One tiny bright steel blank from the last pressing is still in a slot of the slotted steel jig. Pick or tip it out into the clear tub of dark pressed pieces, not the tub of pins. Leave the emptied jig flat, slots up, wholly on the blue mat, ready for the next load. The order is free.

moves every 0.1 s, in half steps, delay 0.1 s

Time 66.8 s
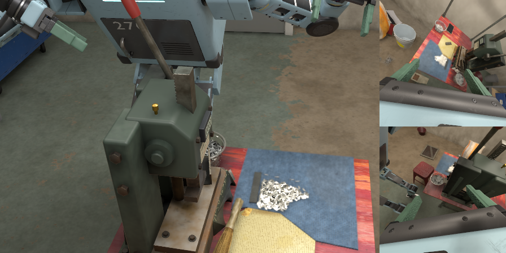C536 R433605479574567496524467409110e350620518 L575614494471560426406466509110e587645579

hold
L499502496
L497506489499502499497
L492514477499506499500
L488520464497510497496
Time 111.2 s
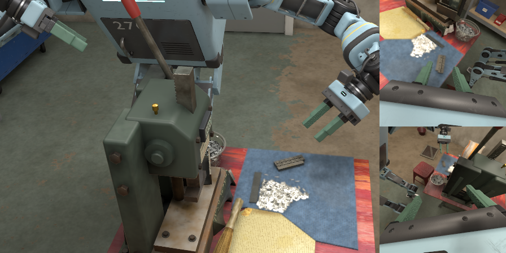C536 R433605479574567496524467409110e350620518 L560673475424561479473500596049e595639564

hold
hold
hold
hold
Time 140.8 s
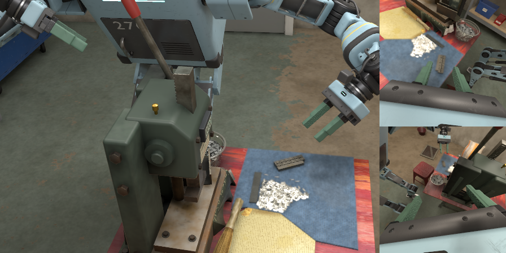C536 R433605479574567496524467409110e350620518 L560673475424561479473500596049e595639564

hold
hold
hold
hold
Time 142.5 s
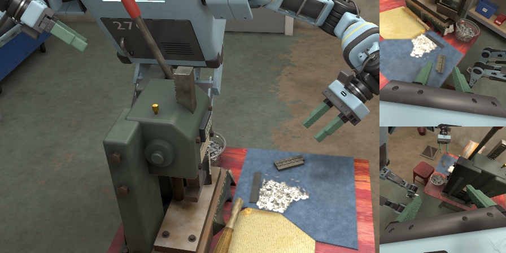C536 R433605479574567496524467409110e350620518 L560673475424561479473500596049e595639564

hold
hold
hold
hold
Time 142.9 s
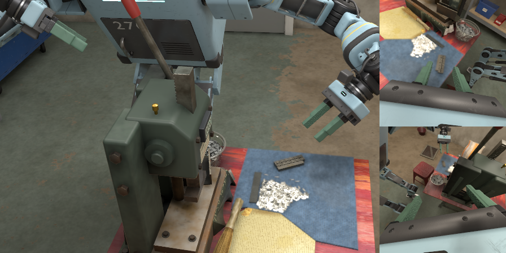C536 R433605479574567496524467409110e350620518 L560673475424561479473500596049e595639564

hold
hold
hold
hold
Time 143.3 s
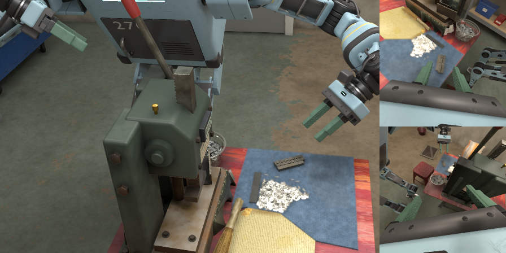C536 R433605479574567496524467409110e350620518 L560673475424561479473500596049e595639564

hold
hold
hold
hold
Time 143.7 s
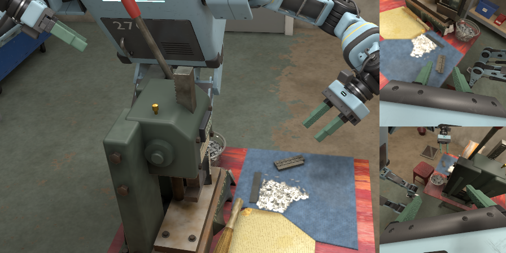C536 R433605479574567496524467409110e350620518 L560673475424561479473500596049e595639564

hold
hold
hold
hold
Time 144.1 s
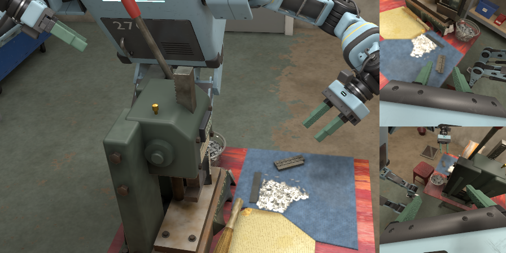C536 R433605479574567496524467409110e350620518 L560673475424561479473500596049e595639564

hold
hold
hold
hold
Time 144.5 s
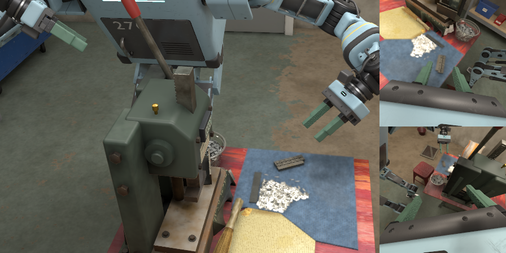C536 R433605479574567496524467409110e350620518 L560673475424561479473500596049e595639564

hold
hold
hold
hold
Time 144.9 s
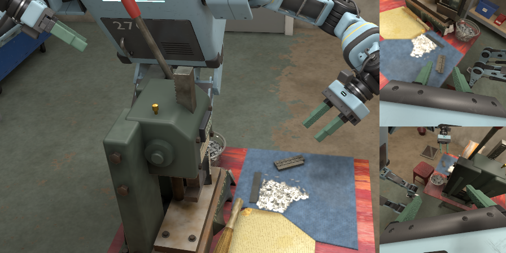C536 R433605479574567496524467409110e350620518 L560673475424561479473500596049e595639564

hold
hold
hold
hold
hold
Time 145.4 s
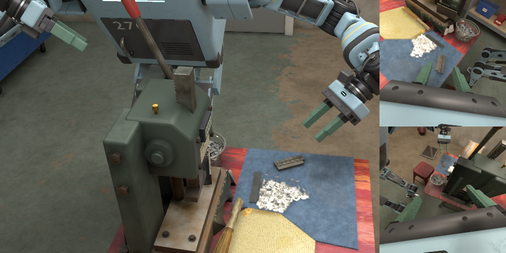C536 R433605479574567496524467409110e350620518 L560673475424561479473500596049e595639564

hold
hold
hold
hold
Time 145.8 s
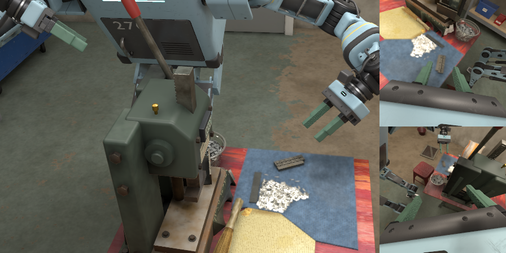C536 R433605479574567496524467409110e350620518 L560673475424561479473500596049e595639564

hold
hold
hold
hold
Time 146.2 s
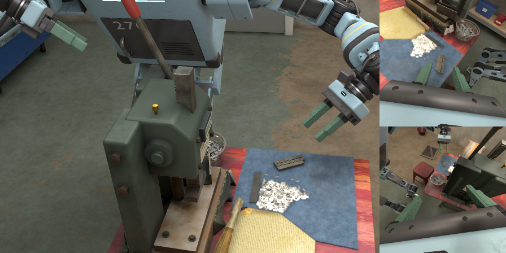C536 R433605479574567496524467409110e350620518 L560673475424561479473500596049e595639564

hold
hold
hold
hold
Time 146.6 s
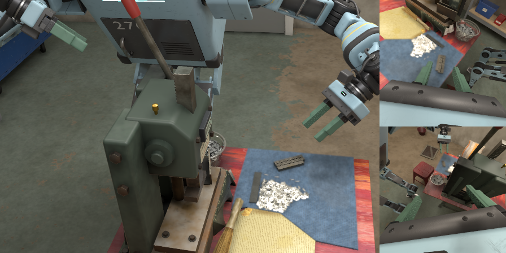C536 R433605479574567496524467409110e350620518 L560673475424561479473500596049e595639564

hold
hold
hold
hold
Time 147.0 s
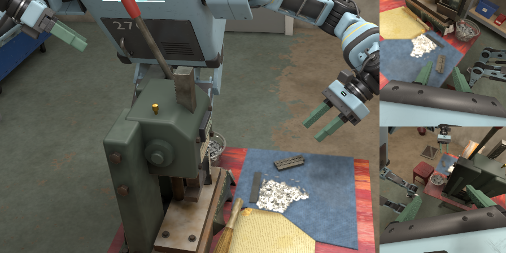C536 R433605479574567496524467409110e350620518 L560673475424561479473500596049e595639564

hold
hold
hold
hold
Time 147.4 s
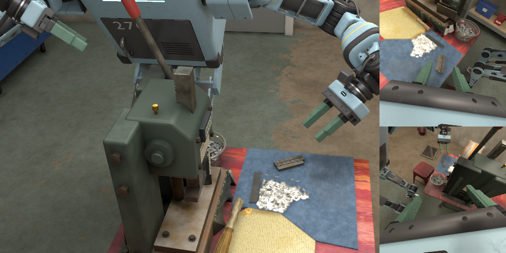C536 R433605479574567496524467409110e350620518 L560673475424561479473500596049e595639564

hold
hold
hold
hold
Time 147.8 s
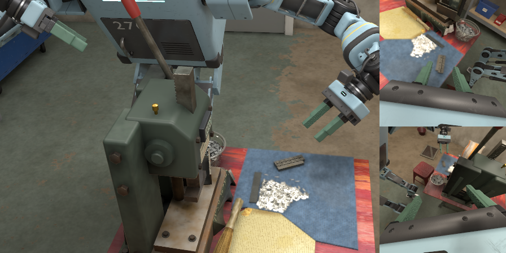C536 R433605479574567496524467409110e350620518 L560673475424561479473500596049e595639564

hold
hold
hold
hold
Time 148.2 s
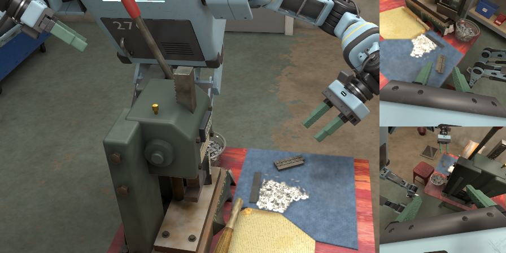C536 R433605479574567496524467409110e350620518 L560673475424561479473500596049e595639564

hold
hold
hold
hold
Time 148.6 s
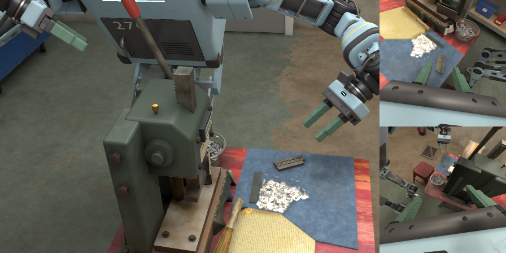C536 R433605479574567496524467409110e350620518 L560673475424561479473500596049e595639564

hold
hold
hold
hold
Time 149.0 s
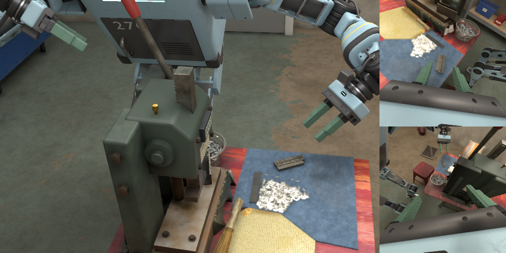C536 R433605479574567496524467409110e350620518 L560673475424561479473500596049e595639564

hold
hold
hold
hold
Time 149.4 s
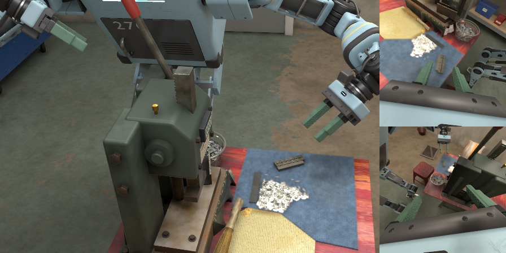C536 R433605479574567496524467409110e350620518 L560673475424561479473500596049e595639564

hold
hold
hold
hold
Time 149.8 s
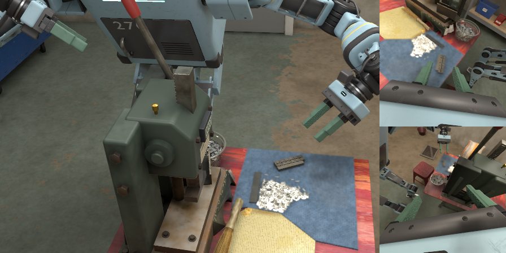C536 R433605479574567496524467409110e350620518 L560673475424561479473500596049e595639564

hold
hold
hold
hold
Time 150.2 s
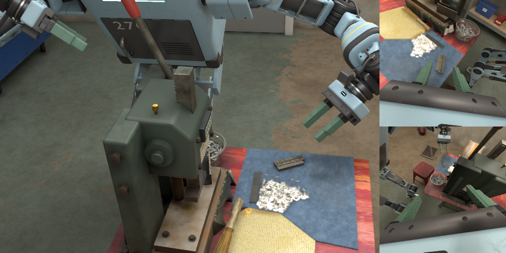C536 R433605479574567496524467409110e350620518 L560673475424561479473500596049e595639564

hold
hold
hold
hold
